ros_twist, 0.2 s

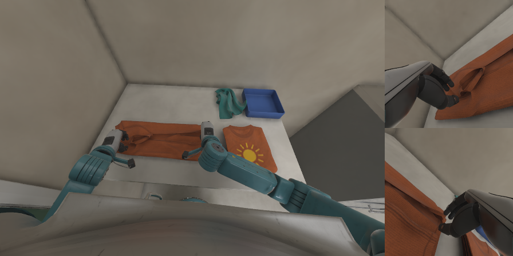R 431 -26 893, 34 0 -94, 94 0 34, 22, tips 15 28 125, 21 65 126, 4 65 125. L 353 314 907, 29 10 -95, -91 -29 -31, 22, tips 15 -29 124, 21 -66 125, 4 -66 125. Base. Head 5 56. Camera 122 6 1402, 56 4 -83, 8 -100 0

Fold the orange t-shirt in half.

right_twist: {linear: {x: -0.001, y: 0.000, z: 0.053}, angular: {x: 0.00, y: 0.47, z: 0.00}}
right_gripper: {position: 0.023}
right_thumb: {thumb_x: 0.000, thumb_y: 0.000, thumb_z: 0.000}
right_index: {index_x: 0.000, index_y: 0.000, index_z: 0.000}
right_middle: {middle_x: 0.000, middle_y: 0.000, middle_z: 0.000}
left_twist: {linear: {x: -0.003, y: -0.004, z: 0.029}, angular: {x: -0.15, y: 0.45, z: -0.13}}
left_gripper: {position: 0.022}
left_thumb: {thumb_x: 0.000, thumb_y: 0.000, thumb_z: 0.000}
left_index: {index_x: 0.000, index_y: 0.000, index_z: 0.000}
left_middle: {middle_x: 0.000, middle_y: 0.000, middle_z: 0.000}
cmd_vel: {linear: {x: 0.000, y: 0.000}, angular: {z: 0.00}}
head: {pan: 0.00, tilt: 0.00}
